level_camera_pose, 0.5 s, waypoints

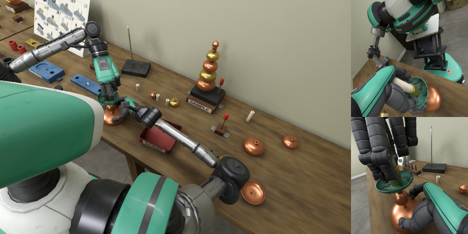R -215 682 549, -75 66 2, -7 -11 99, 58, tips 18 10 124, 23 83 125, 8 84 125, -10 40 66, -21 39 60. L -229 566 550, -2 100 0, -43 -1 90, 39, tips 15 -20 124, 24 -73 125, 6 -73 125, -10 -40 66, -21 -39 59. Base. Camera 717, 5 79 62, 100 -6 0
R446670387425566502493489599058t500500500i500500500m500500500r500500500l500500500 L443642388498600500457499590039t500500500i500500500m500500500r500500500l500500500 B500500500

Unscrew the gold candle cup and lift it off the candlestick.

R446673387425566501493490599056t493501500m497499502 L443642388499600499457500590028t500494501i500506500m500506500
